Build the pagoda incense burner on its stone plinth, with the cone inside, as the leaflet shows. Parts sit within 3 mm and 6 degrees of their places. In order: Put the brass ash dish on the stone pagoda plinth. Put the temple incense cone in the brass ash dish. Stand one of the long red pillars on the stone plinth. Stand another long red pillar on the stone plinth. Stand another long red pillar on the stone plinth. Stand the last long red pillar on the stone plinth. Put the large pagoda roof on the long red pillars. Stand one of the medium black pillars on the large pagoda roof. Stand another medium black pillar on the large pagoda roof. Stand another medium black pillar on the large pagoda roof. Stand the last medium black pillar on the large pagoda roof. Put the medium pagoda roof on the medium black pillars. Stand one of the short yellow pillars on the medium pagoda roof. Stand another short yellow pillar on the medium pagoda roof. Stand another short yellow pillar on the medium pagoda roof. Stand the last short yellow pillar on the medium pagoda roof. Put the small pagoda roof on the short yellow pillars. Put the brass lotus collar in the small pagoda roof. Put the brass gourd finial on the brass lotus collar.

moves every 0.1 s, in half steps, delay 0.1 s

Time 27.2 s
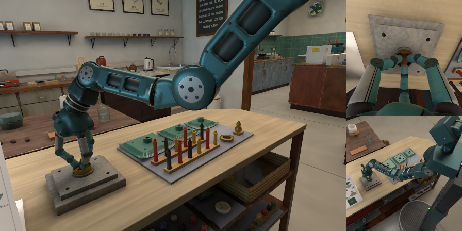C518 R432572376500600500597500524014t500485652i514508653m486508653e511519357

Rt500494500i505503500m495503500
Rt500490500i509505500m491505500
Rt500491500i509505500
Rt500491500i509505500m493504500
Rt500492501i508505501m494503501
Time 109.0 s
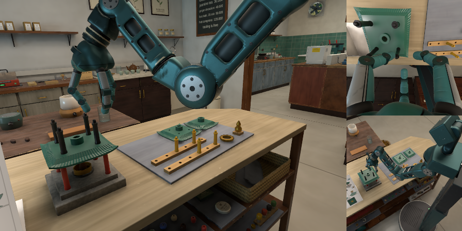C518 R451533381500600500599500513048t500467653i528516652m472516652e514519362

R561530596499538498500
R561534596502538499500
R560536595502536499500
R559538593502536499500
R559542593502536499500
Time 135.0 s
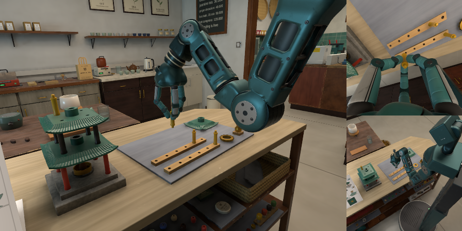C518 R495547403500600500597500475009t500488652i512507652m490506652e543533361

R406438462500476500500
R407440457498476501500
R408442454498476501500
R408444450498476501500
R409448447500476500500
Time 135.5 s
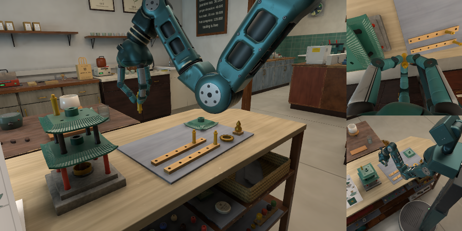C518 R471531394500600500600500497009t500488652i512507652m490506652e523523367

R411452443500478500500
R409454440499478503500
R410460434499478503500
R413466431501478502500
R418478432501480502500
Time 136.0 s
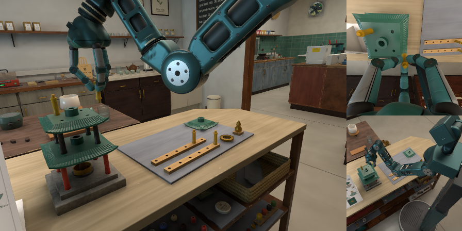C518 R447519379500600500598500518009t500488652i512507652m490506652e504510364

R429492438498482501500
R450512455498488501500
R473526474499494503500
R489526490499498503500
R496518498
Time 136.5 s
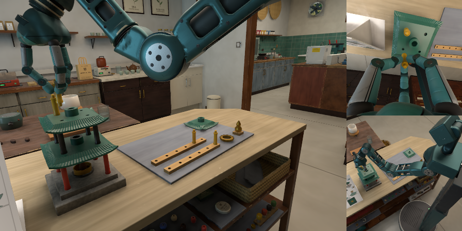C518 R431519366501600500595499530009t500488652i512507652m490506652e496504357

R500510500
hold
hold
hold
R501506502
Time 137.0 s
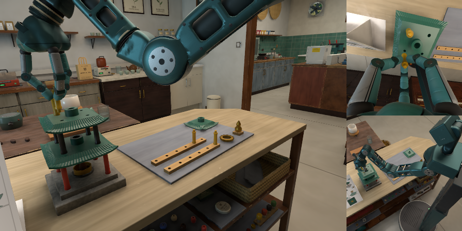C518 R431521366500600500595500531009t500488652i512507652m490506652e497505357

R502514503
R502520503
R501520502
R500518500
R500518500
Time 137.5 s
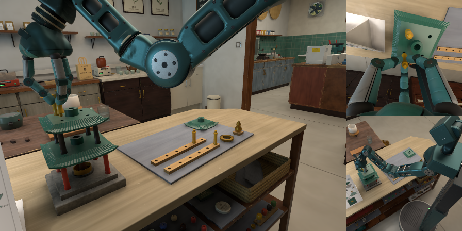C518 R431525366500600500595500531009t500488652i512507652m490506652e498507357

R502516499
R502516499
R500510500
hold
hold
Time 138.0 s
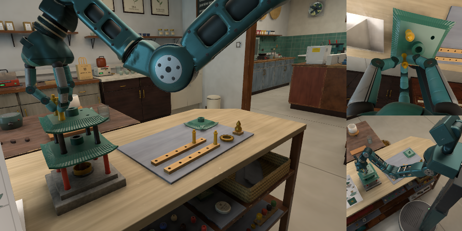C518 R431529366500600500595500531009t500488652i512507652m490506652e500509356

Rt500507497i490494495m509494495
R500498500t500502499i497498498m503498498
Rt500499500i501500500m499500500
Rt500499500i501501500
Rt500498500i501501500m499501500
Rt500498500i502501500m498501500
Rt500494500i505503500m494504500
Rt500490500i509505500m489506500
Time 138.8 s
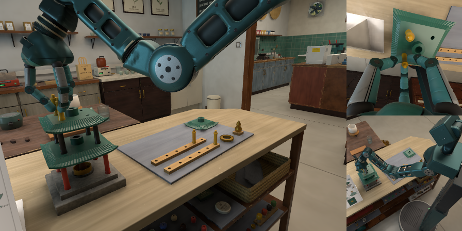C518 R431528366500600500595500531014t500485652i514508652m488507652e500509356

Rt500491500i507504500
Rt500494500
hold
R500492500
R500476500
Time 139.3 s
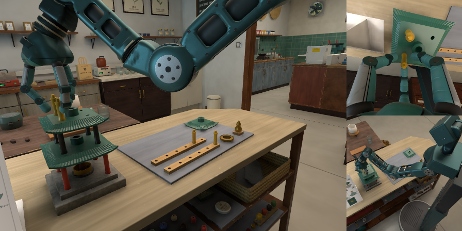C518 R431528366500600500595500531035t500474652i522513652m477513652e500509356

R500458500
R503446501
R512448509500502500500
R529466522500506500500
R551490540500510500500
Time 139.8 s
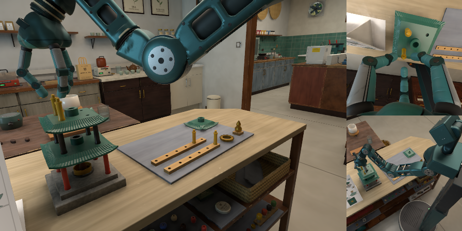C518 R432518367500600500595500530036t500474652i522513652m477513652e497504358

R572514555501516497500
R582528565501520497500
R586536568499522498500
R585540566500522500500
R586546563500522500500
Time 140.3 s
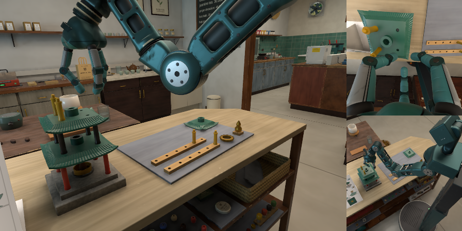C518 R450521380500600500599500516036t500474652i522513652m477513652e507513364

R586548563502524499500
R584548564501524497500
R582550565499526498500
R582552565499526498500
R583552563502528499500
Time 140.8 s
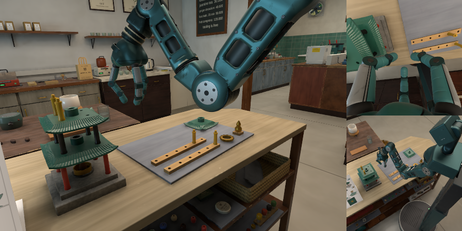C518 R472533396500600500600500495036t500474652i522513652m477513652e525524367

R583552563502528499500
R580554562502528499500
R580556562500528500500
R580558562502528499500
R580558562502528499500
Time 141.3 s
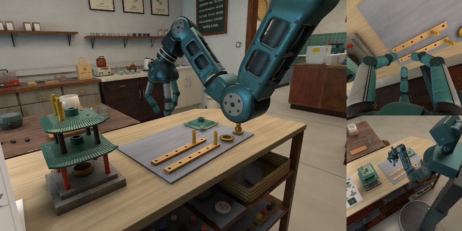C518 R493547412500600500596500471036t500474652i522513652m477513652e541531366

R577558559502528499500
R573558557500528500500
R562554547502522499500
R545546534502516499500
R527536519502510499500
